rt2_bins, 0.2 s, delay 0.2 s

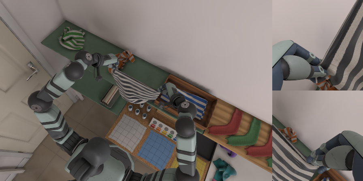R 487 -82 755, -2 51 -86, 93 33 18, 0, tips 10 42 104, 18 39 104, 3 45 108, -11 38 102. L 486 175 747, 16 -8 -98, -91 38 -18, 0, tips 11 -37 105, 18 -43 106, 4 -44 106, -10 -38 102. Base. Camera 140 -111 1431, 39 17 -91, 51 -86 6

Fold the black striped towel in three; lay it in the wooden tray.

0 128 129 128 128 128 128 255 128 128 128 128 128 128 128 128 128 128 128 128 128 128 128 128 127 128 255 128 128 128 128 128 128 128 128 128 128 128 128 128 128 128
